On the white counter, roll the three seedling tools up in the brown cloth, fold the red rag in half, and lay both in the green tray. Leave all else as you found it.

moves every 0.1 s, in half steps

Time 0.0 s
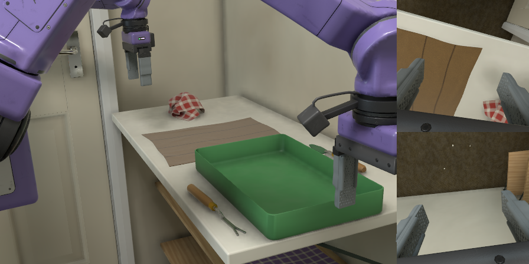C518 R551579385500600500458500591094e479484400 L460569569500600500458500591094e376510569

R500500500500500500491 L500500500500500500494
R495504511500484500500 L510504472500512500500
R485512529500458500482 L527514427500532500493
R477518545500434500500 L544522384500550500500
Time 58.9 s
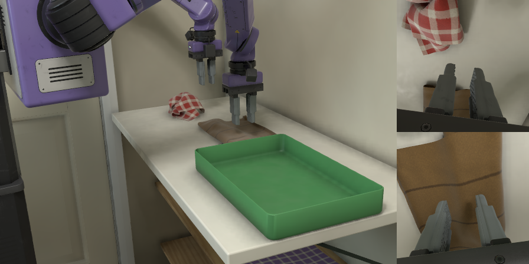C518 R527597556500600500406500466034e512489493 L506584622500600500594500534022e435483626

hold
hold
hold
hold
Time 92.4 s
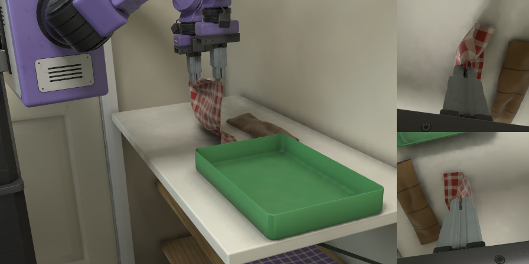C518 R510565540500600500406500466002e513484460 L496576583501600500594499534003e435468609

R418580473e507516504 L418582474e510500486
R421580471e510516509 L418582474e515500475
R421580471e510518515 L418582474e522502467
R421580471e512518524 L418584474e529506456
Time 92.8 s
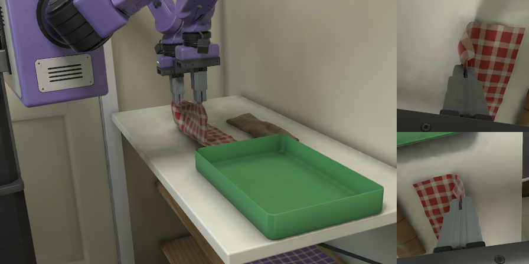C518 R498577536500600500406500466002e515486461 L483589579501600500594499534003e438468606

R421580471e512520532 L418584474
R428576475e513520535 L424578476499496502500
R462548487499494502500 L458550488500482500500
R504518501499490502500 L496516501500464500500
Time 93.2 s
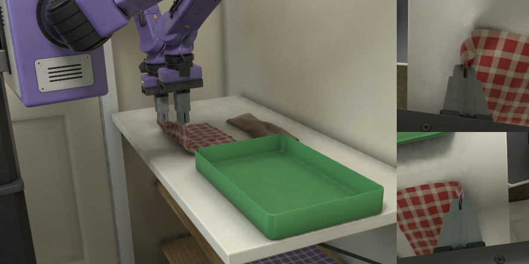C518 R489588532500600500406500465002e517489466 L473600575500600500592500538003e443469597

R538500513499486502500 L526494512501450502500
R555500518499486504500 L539486517501442502500
R560508521498488506500 L541490516500440506500
R560516521498488508500e512534501 L537496515500440508500
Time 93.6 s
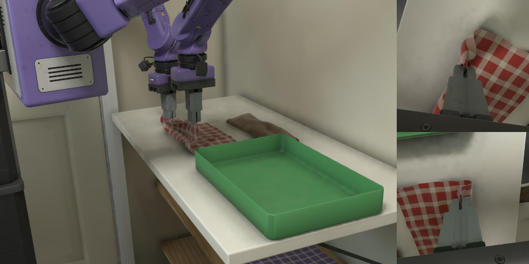C518 R497588535497600500409497458002e518491465 L479598578499600500576501565003e444469597

R561524520498490508500e513538506 L534500512499440510500
R557526518498490508500e512538508 L530504511499444510500
R542522514 L523504509498460508500
hold
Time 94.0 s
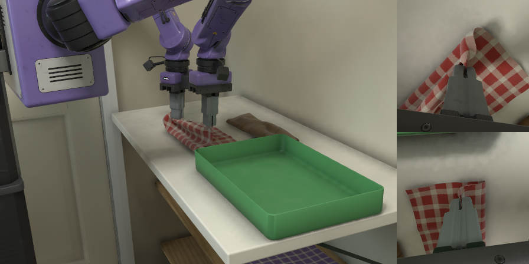C518 R505592538493600498411493454002e519497466 L483598579494600498555505583002e446472598

hold
hold
hold
hold
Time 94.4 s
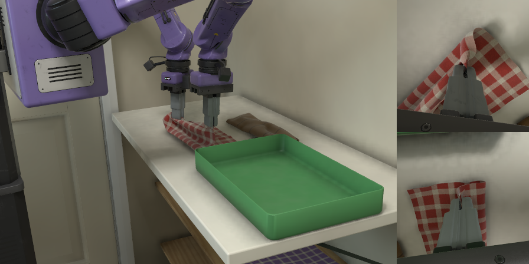C518 R506592538494600498412493454002e520498466 L484598579493600497553506584002e446473598

hold
hold
R521512514499492504500 L518504511501480502500
R540524526498486508500 L536508521502460507500
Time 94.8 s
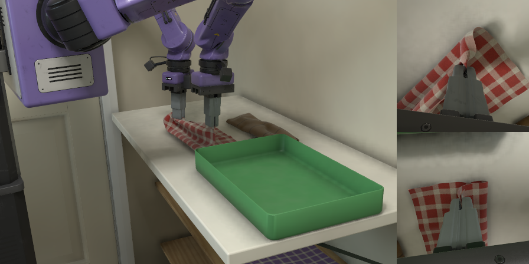C518 R507593539493600498412493452002e520498467 L485599580493600497550506587002e446473598

R558538537497480512500 L552514529503444511500
R564546539499480512500 L558518531502440513500
R557548533500486508500e509552534 L554524530504450509500
R547548526501492504500e507548527 L549528524502462507500
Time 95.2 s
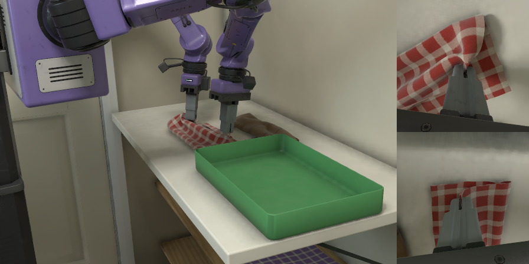C518 R516600545487599495418486444002e521505473 L493602585487599496521507598002e451479598

R537548517e505544526 L543534518501478502500
R532546513e503534520 L537538515
R523534509e502526515 L526532512
hold
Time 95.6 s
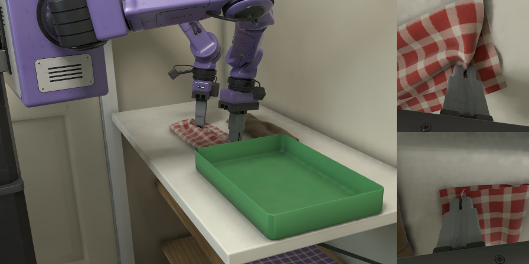C518 R521607547486599495419486444002e522511476 L499607587487599495514507599002e455486599

hold
hold
hold
hold
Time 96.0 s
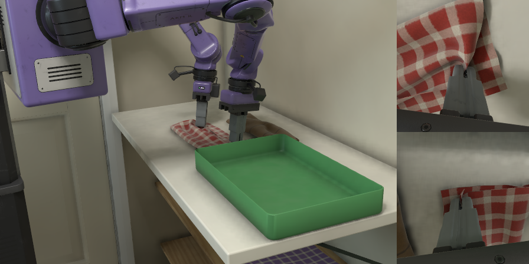C518 R521607547487599495419486443002e522512477 L499607588487599495514506599002e455487599

R504502501 L507502506
R506502500 L511500512
hold
R504500501500500500519 L506502508500500500518
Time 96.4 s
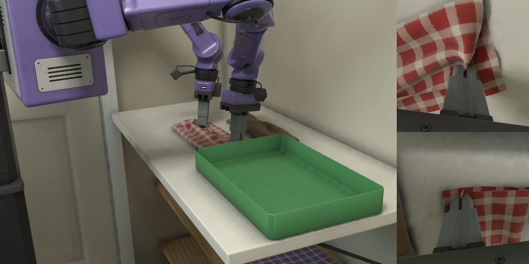C518 R522607547487599495419486444004e522512477 L500607589487599495514507599002e456487600

R502500501 L503502503
hold
hold
R500496500 L499496502
R507484496 L504478509
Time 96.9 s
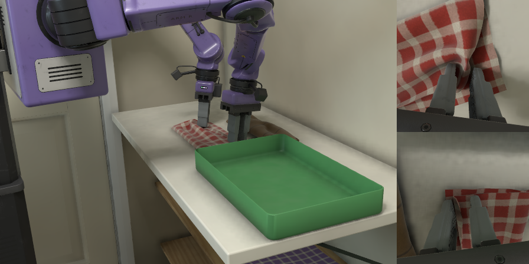C518 R522607547487599495419486444021e522512477 L501608589487599495514506599020e456488600

R514470494 L508460517500506500500
R520454495501506496500 L508450517499524498500
R522446502500514492505 L504454509498544493503
R533444516501522488500 L495460505496560491500
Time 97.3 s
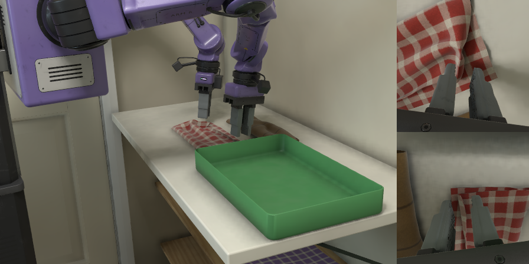C518 R525601547488599496417488446026e522508475 L502601592488599496524507597023e453484602

R548450528502528486505e495474511 L482468499497568489503e468472530
R565462543502528484500e494488527 L462476495497574489500e464468531
R578474554504528487503 L445486490499578489505
R585488560503522488500 L432490489499580489500
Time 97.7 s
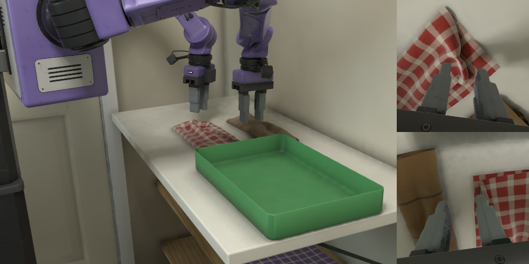C518 R534595552496600498409495459034e521505478 L497597591493600499560505580031e447479606

R589500561503518490500 L427492487499580489504
R589514561502512492500 L425494487499580489500
R583524559 L427494485500576492500
R559522542 L447496489500556494500
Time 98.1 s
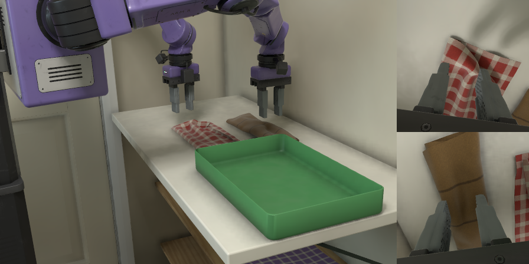C518 R548596562499600499406499466034e519510490 L485596589499600500588501547035e441473609

R533514524 L471498494
hold
hold
hold
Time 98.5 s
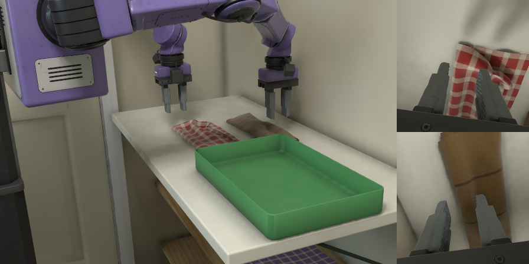C518 R552597565500600500406500467034e518513494 L482595588501600500594499534035e439471610

hold
R500524500e501520502
R500544500e500530508
R500554500e500538508
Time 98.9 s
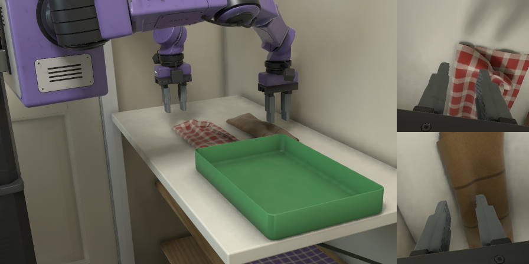C518 R552601565500600500406500467034e518515494 L482595588501600500594500534035e439471610

R500546500
R500538500
R501530498
R500520500
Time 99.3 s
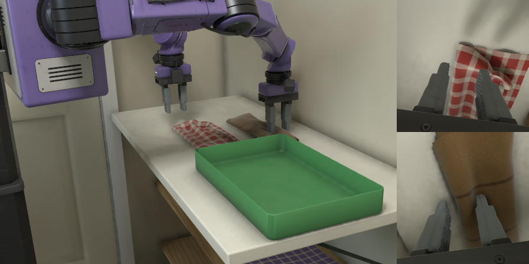C518 R552607565500600500406500466034e518520496 L482596588500600500594500534035e439471610

R498512499
R498506499
R496504499
R497504497
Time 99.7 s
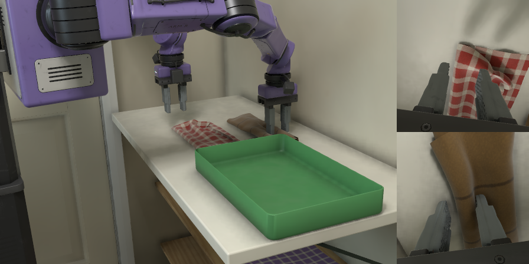C518 R551608565500600500406500466034e518520496 L482595588501600500594500534035e439471610

hold
hold
R500502500500500500466
hold
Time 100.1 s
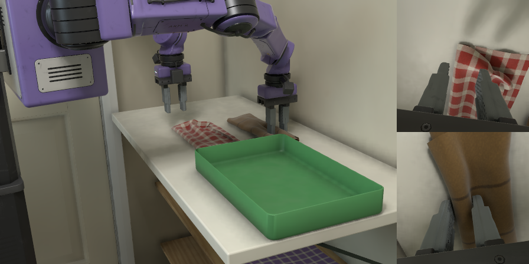C518 R551608565500600500406500466021e518520495 L482596588501600500594500534035e439471610

R500502500
hold
hold
hold
R490478497
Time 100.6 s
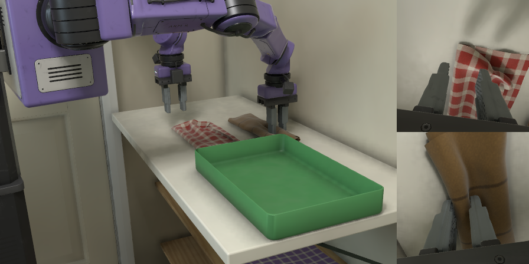C518 R551608565500600500406500466021e518520495 L482596588501600500594500534035e439471610

R479454492
R474430488
R473418486
R478404481e506440458
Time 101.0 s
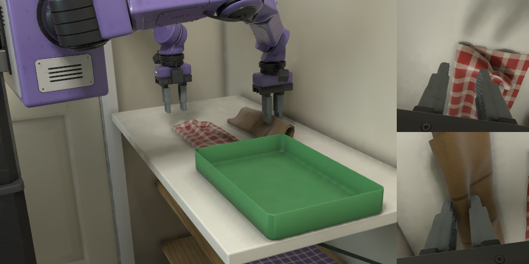C518 R547598563500600500406501467021e519512491 L482596588500600500594500534035e439471610

R484394477
R492386469
R495382459
R493392436e497438422
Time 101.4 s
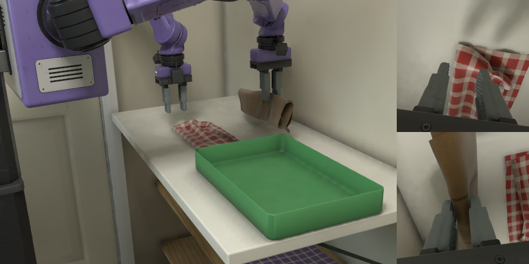C518 R546581558500600500406501467021e519502483 L482596588500600500594500534035e439471610

R490410410e497448401
R488440380e494462376
R488468361e489476364
R485488348e481492355
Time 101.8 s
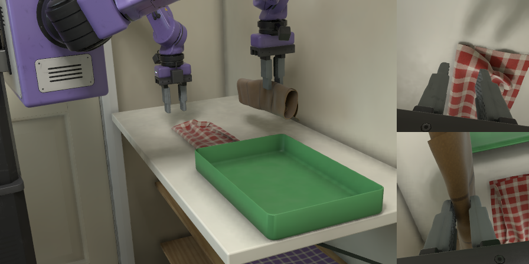C518 R545572543501600501406501467021e519495465 L482596588500600500594500534035e439471610

R484496346499502502500e471504352
R482500343e461516352
R482500345e451524353
R482502345e441538356
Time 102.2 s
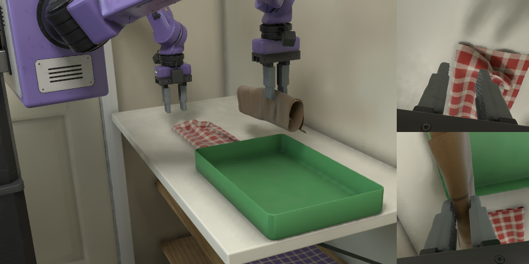C518 R542572515500600501405501468021e514496442 L482596588500600500594500534035e439472610

R482502345498502501500e431552362
R482504343
R482504345
R482506345
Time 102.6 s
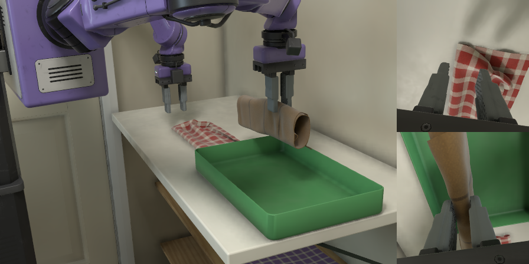C518 R540572490500600500405500468021e502506419 L482596588500600500594500534035e439471610

R485510350
R493532371
R506556400
R519578435
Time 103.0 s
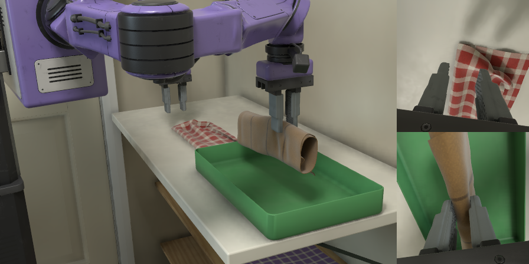C518 R540578471500600500405500468021e487522406 L482595588501600500594500534035e439471610

R529590463
R539584488
R547576503
R554566513
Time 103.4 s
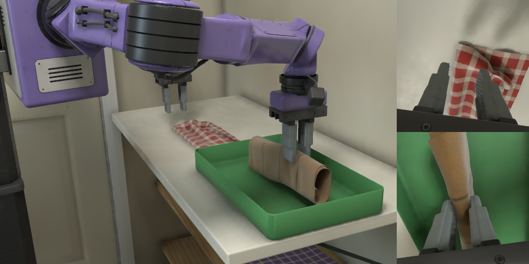C518 R546591468499600499405499468021e489521408 L482595588500600500594500534035e439471610

R559560519
R562558522
R562558522
R562558522
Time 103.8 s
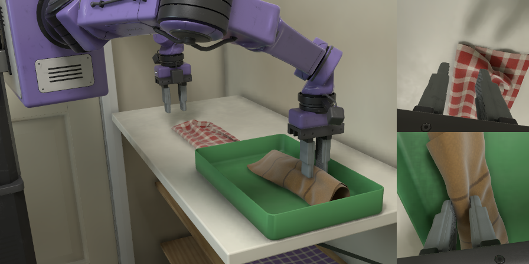C518 R555601472499600499405499468021e500512417 L482596588501600500594499534035e439471610

R559554521
R543540516
R526522512502502499510
R511508505502502499507
